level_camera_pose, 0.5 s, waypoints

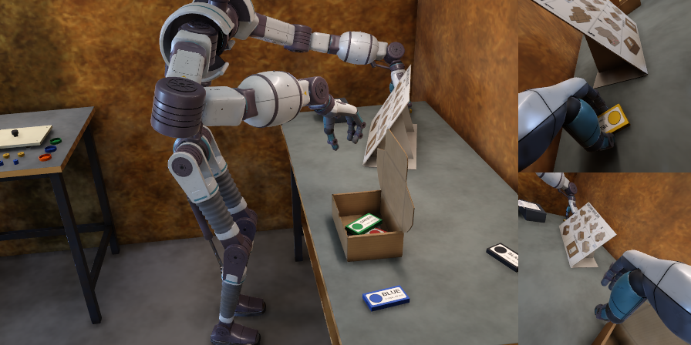R 218 725 1546, 11 99 8, 84 -13 52, 45, tips 21 25 153, 30 91 155, 6 91 154. L 567 925 2277, 0 100 0, -22 0 98, 49, tips 21 -23 153, 30 -91 154, 6 -92 154. Base. Camera 946, -3 47 88, 100 7 0
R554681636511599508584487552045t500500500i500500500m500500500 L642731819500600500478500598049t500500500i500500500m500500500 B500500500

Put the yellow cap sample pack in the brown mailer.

L642723819500600500478500598033t501486498i500510499m500506500
